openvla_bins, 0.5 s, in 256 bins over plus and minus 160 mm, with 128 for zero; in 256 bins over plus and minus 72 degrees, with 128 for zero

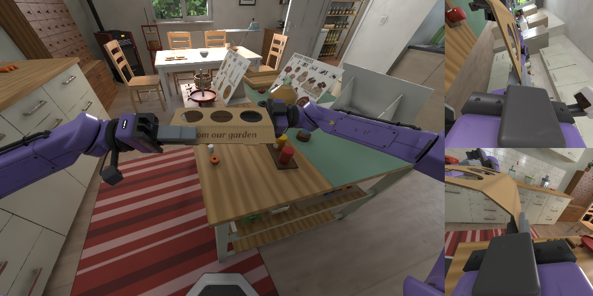R 62 -95 449, -100 0 0, 0 -93 36, 6. L -64 -26 306, 100 0 0, 0 -33 -94, 6. Base. Camera 1280, 0 -72 -69

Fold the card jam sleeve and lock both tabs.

128 122 109 87 128 128 10 127 134 148 171 128 128 12 128 128 128
